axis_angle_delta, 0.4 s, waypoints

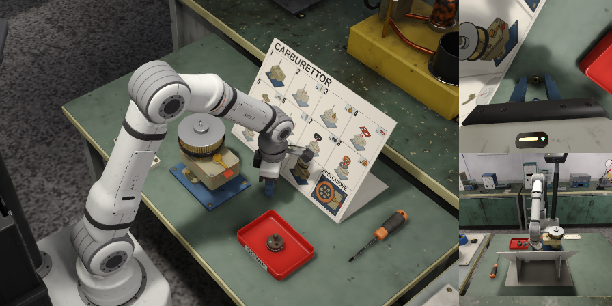R 521 -24 20, -1 0 -100, -74 -67 1, 34. Base. Camera -184 -829 1292, 40 55 -73, 81 -58 0

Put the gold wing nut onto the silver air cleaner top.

position: 0.0 0.1 2.3; rotation: 0.01 0.01 1.00 4.7; gripper: 0.0
base: 0.0 0.0 0.0
